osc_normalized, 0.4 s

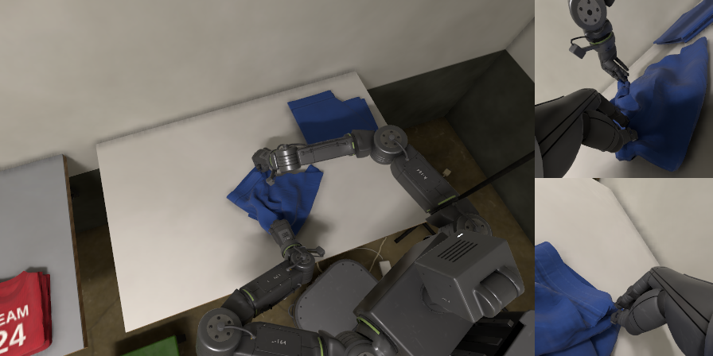R 644 -9 55, 0 0 -100, 99 16 0, 0, tips 14 30 104, 18 42 106, 3 39 105, -11 38 102, -23 40 92. L 436 85 52, 32 -11 -94, -89 30 -34, 0, tips 17 -35 104, 18 -49 107, 1 -42 105, -11 -38 102, -23 -40 92. Base. Camera 276 303 1080, 29 -27 -92, -67 -74 1

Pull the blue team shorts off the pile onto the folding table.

[0.011, -0.074, -0.103, -0.002, 0.006, -0.021, 1.00, 0.000, 0.000, 0.000, 0.000, 0.000, 0.000, 0.000, 0.000, 0.000, 0.000, 0.000, 0.000, 0.000, 0.000, 0.000, 0.000, 0.000, 0.000, 0.000, 0.000, 0.000, 1.00, 0.000, 0.000, 0.000, 0.000, 0.000, 0.000, 0.000, 0.000, 0.000, 0.000, 0.000, 0.000, 0.000, 0.000, 0.000, 0.000, 0.000, 0.000]
